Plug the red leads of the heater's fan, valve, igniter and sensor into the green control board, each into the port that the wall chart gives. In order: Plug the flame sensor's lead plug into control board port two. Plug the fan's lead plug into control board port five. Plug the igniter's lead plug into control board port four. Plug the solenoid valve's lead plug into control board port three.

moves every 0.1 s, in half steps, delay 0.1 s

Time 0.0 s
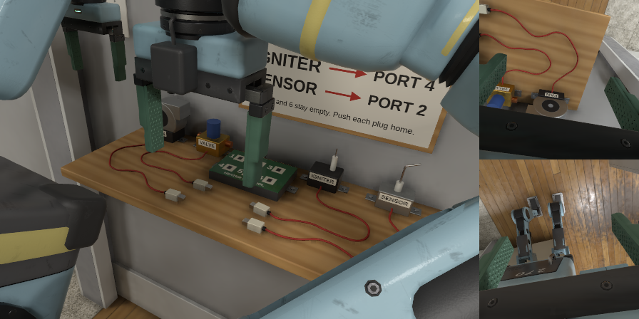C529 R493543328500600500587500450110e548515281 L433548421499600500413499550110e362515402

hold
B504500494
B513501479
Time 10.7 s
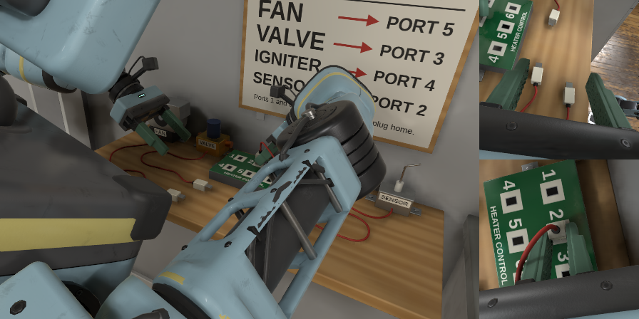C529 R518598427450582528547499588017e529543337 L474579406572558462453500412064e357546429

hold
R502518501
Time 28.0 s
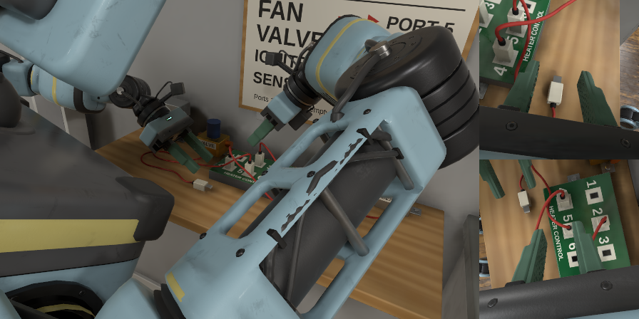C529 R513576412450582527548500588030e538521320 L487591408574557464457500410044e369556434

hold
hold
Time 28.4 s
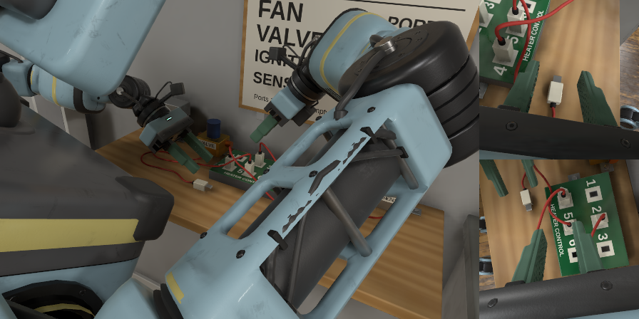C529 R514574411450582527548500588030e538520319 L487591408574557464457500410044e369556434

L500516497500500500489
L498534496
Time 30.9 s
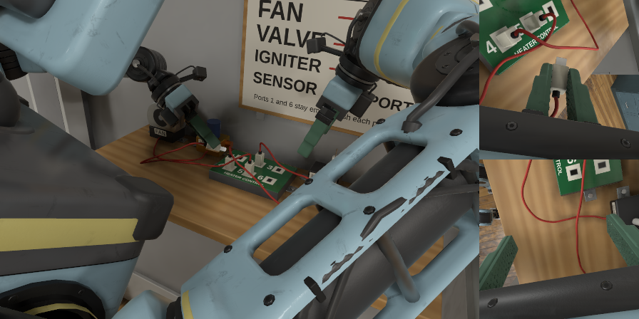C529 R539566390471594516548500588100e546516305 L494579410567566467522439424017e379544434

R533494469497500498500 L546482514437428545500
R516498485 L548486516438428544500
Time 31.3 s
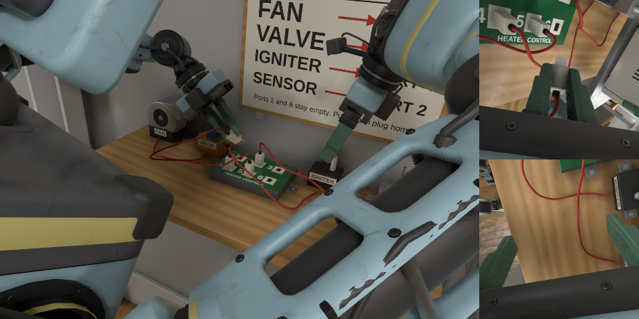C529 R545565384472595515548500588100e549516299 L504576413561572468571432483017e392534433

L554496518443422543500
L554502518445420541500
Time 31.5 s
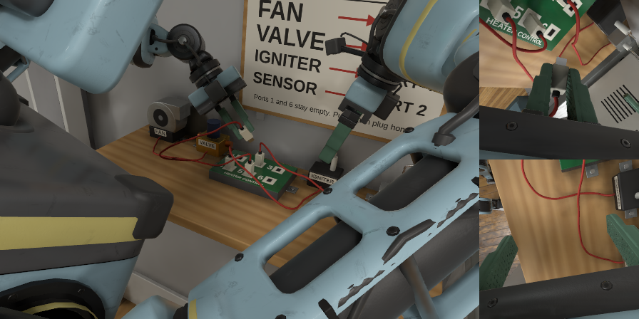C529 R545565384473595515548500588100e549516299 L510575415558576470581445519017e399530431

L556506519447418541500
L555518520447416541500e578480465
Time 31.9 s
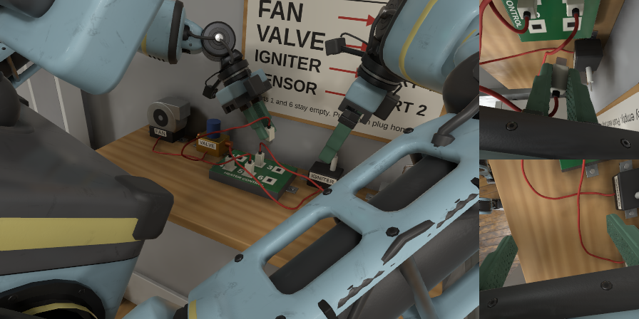C529 R545565384473595514548500588100e549516299 L522577419552581472560488579017e416525424

L530568513488478509500
L514564505
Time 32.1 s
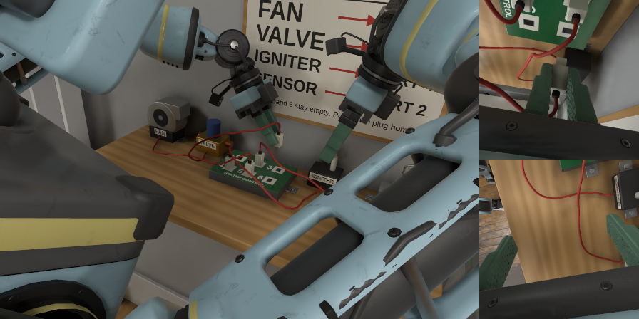C529 R545565384473595515548500588100e549516299 L527583421550582473548499587017e423526422

R500500500 L503544500
L498522499
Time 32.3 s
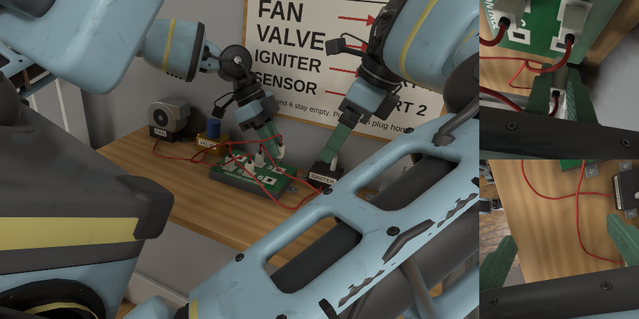C529 R545565384473595515548500588100e549516299 L528590422550582473547500588017e426530422

hold
hold
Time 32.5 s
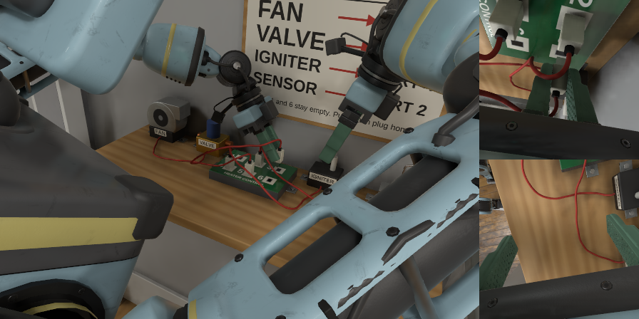C529 R545565384473595515548500588100e549516299 L528591421550582473547500588017e426531422

hold
L500504500
L501510498499502502500
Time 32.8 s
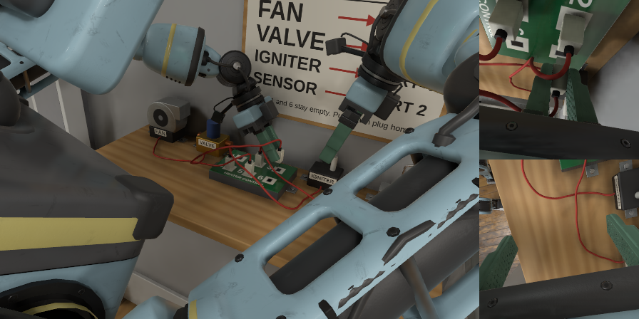C529 R545565384473595515548500588100e549516299 L528591421550582473547500588017e426531422

L502512497
L505512496
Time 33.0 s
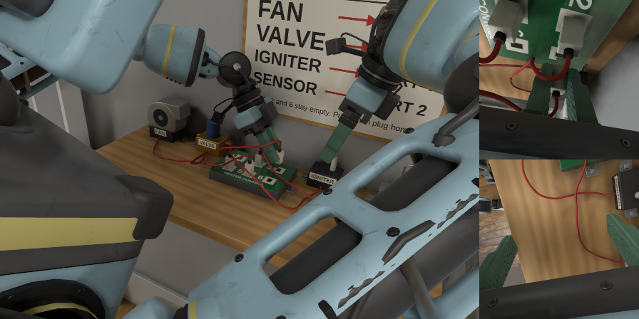C529 R545565384473595515548500588100e549516299 L528592421550582473548500588017e426532422

L504514498
L500514500
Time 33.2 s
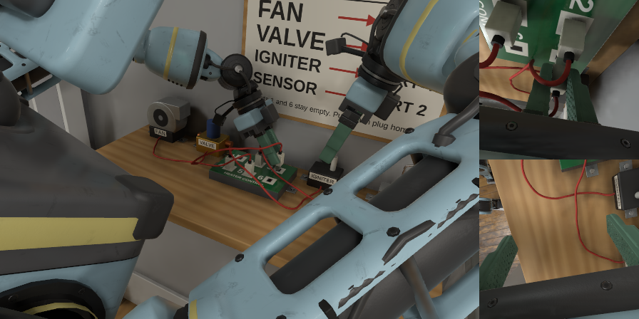C529 R545565384473595515548500588100e549516299 L528593421549583472548501588017e427533422

L499510502
hold
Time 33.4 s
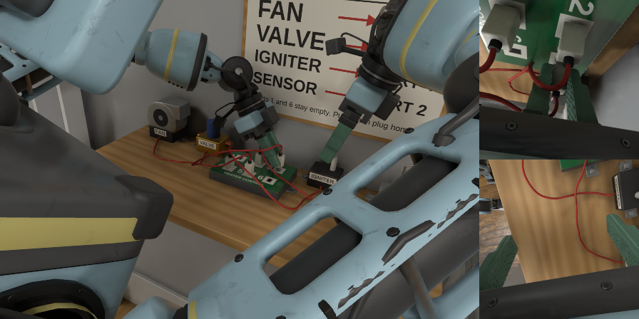C529 R545565384473595515548500588100e549516299 L528594421550582473548500588017e427533422

L500508500
hold
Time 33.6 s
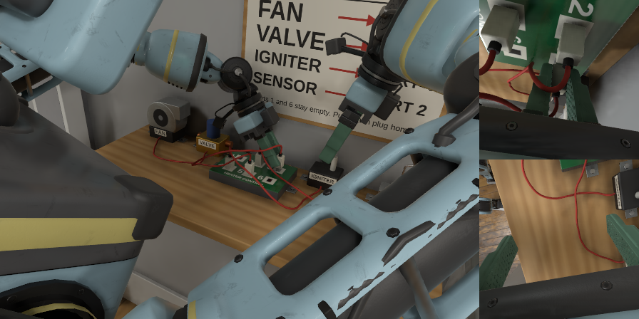C529 R545565384473595515548500588100e549516299 L528595421550582472548500588017e427533422

L500510500
L500516500
L500524500
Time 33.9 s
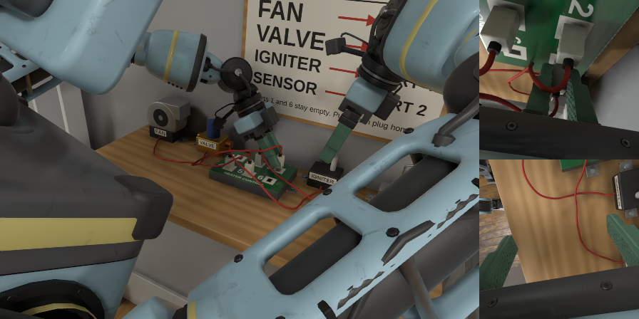C529 R545565384473595515548500588100e549516299 L528595421550582472548500588017e427533422

L498528499
L498534499
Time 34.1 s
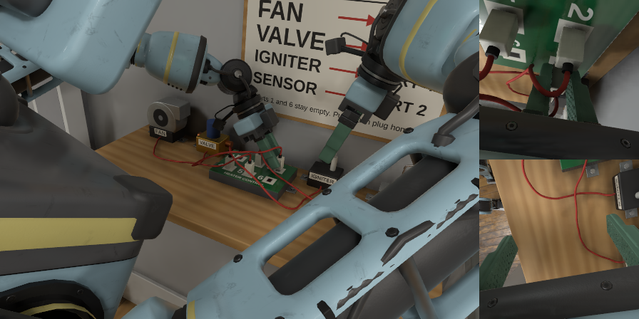C529 R545565384473595515548500588100e549516299 L528596421550582473548500588017e427534423

L500532500
hold
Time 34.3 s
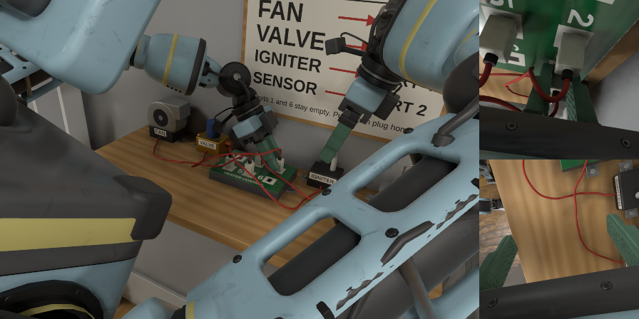C529 R545565384473595515548500588100e549516299 L528597421551582472548500588017e427535423

L500516500
L500508500
L500502500
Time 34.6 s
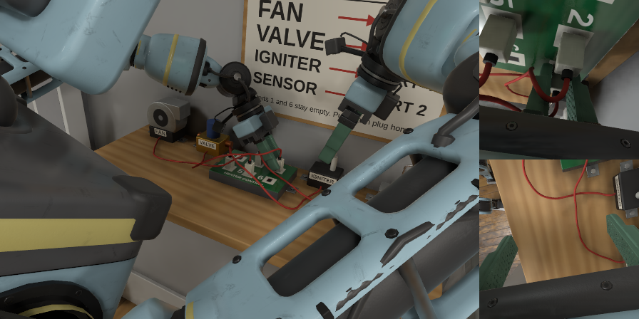C529 R545565384473595515548500588100e549516299 L528597421550582472548500588017e427535423

L500496500
hold
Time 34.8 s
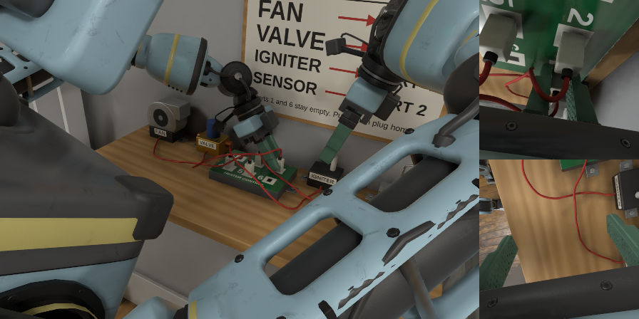C529 R545565384473595515548500588100e549516299 L528597421550582472548500588017e427534423

hold
L500494500500500500513
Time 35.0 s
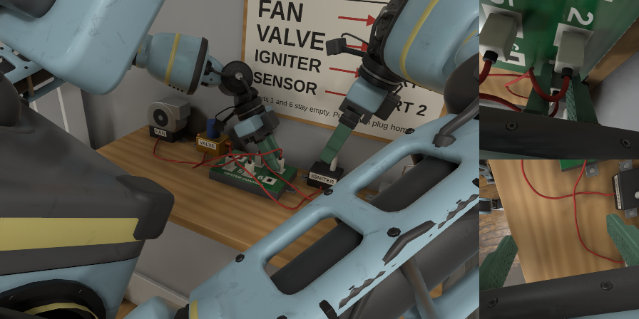C529 R545565384473595515548500588100e549516299 L528597421549583473548501588017e427534422

hold
hold
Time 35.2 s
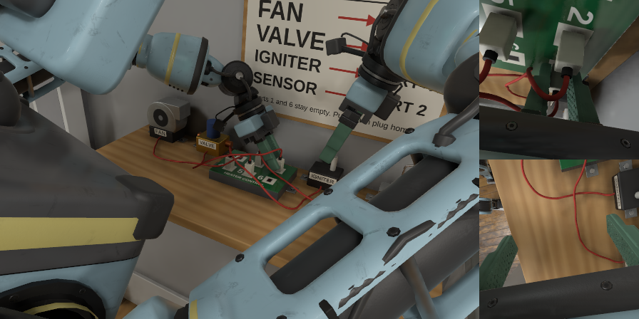C529 R545565384473595515548500588100e549516299 L528596421549583473548501588026e427534422

hold
L495496504
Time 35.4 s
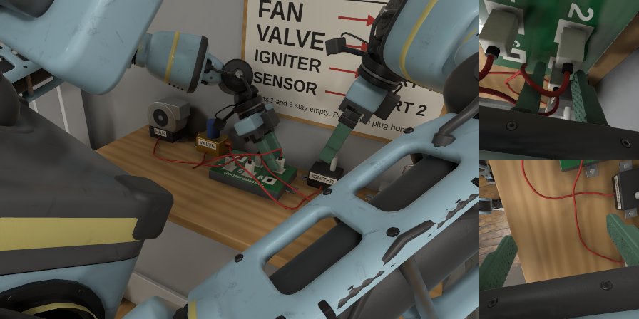C529 R545565384473595515548500588100e549516299 L528596421549583473548501588030e427534422

L485482506
L472460514
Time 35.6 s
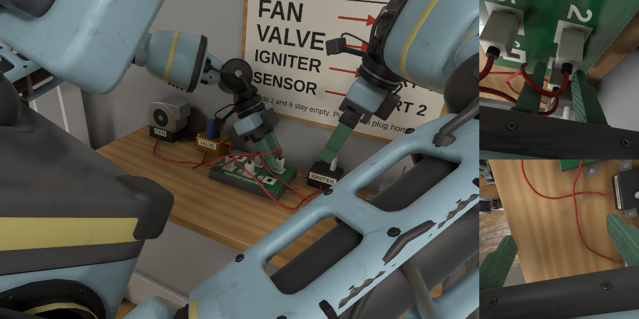C529 R545565384473595515548500588100e549516299 L527594422549583473548501588030e426533423

L459438522
L447426525
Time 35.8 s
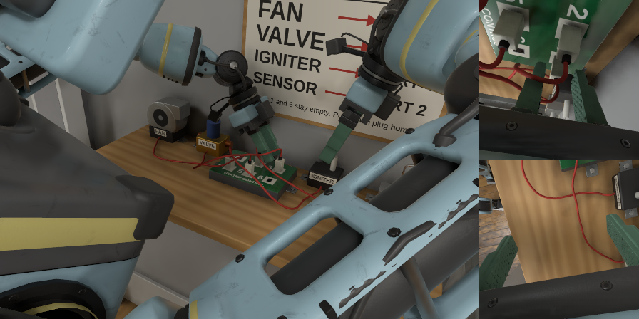C529 R545565384473595515548500588100e549516299 L524590423549583473548500588030e424531423

L437426521
L427434518504500505500
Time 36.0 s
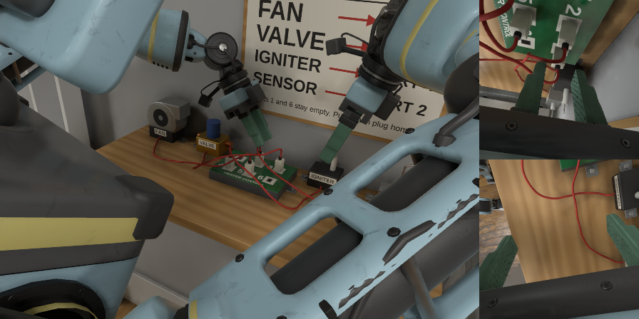C529 R545565384473595515548500588100e549516299 L516580426549583473548500588030e414525425

L418442514508500513500e436462502
L410454508510500520500e438476504
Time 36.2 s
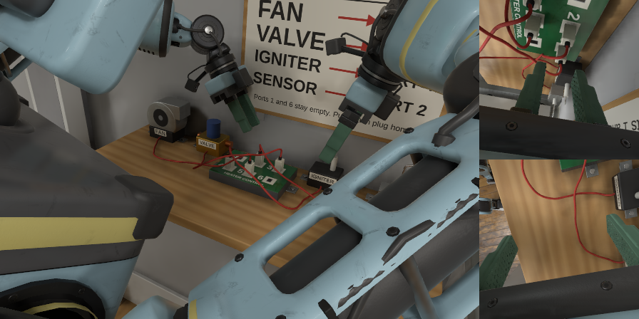C529 R545565384473595515548500588100e549516299 L507573428546585475548500588030e407520425

L403466503511500523500e435484504
L400476501510500520540e429490505
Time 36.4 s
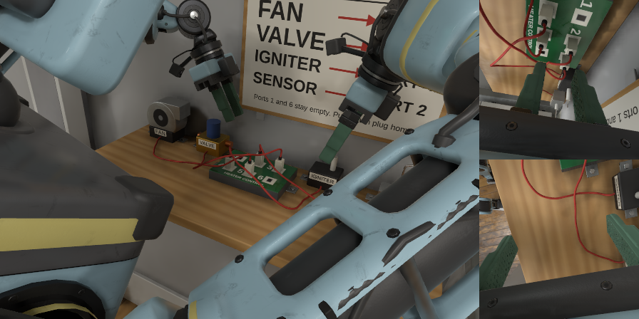C529 R545565384473595515548500588100e549516299 L500570428541589478548500588030e403519425

L398480497510502517540e427500508
L400486493506502515540e426512510
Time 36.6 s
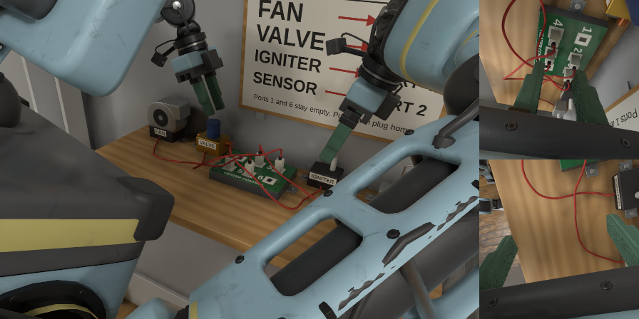C529 R545565384473595515548500588100e549516299 L486567428534592482548500588046e391518426

L410490493506500512540e433522510
L428494494503500510539e443528510
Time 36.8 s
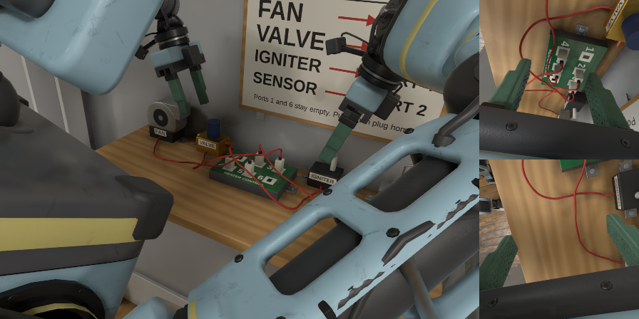C529 R545565384473595515548500588100e549516299 L478566427531594484548500588068e387519427

L445498494501500506500e458524506
L467500498500500503500
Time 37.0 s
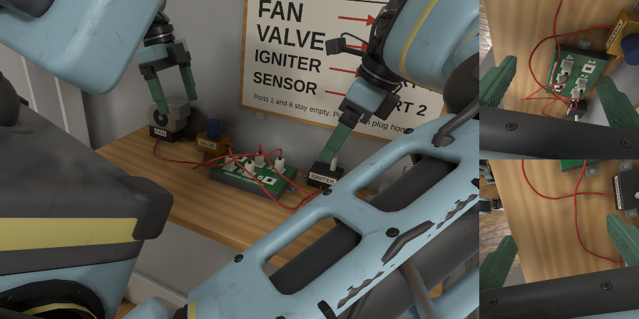C529 R545565384473595515548500588100e549516299 L471565427528595485548500588097e380522428

L486500499
L498498499
